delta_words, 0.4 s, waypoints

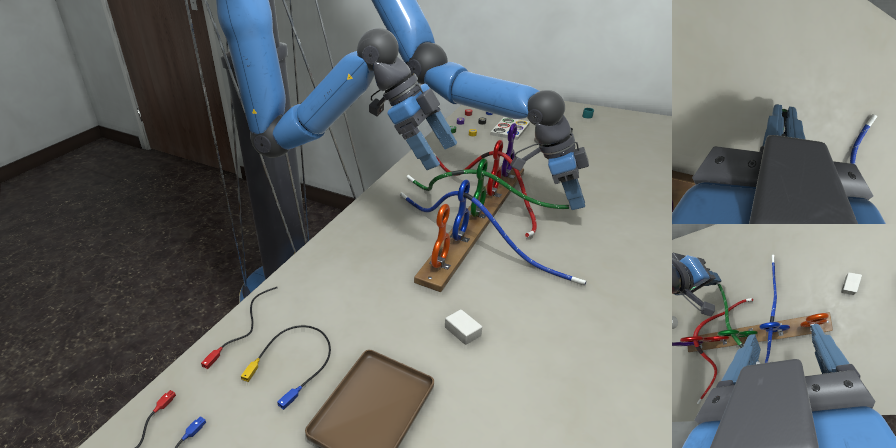R 172 452 891, 50 83 -25, -54 7 -84, 75. L 491 624 953, 38 90 -22, -35 -8 -93, 8. Base. Camera 1442, -4 56 83, 100 6 0

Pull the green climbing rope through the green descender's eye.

R right 1 tipaway 0 L right 38 down 37 near 9 tipaway 2 ccw 5 tipright 9 close 8
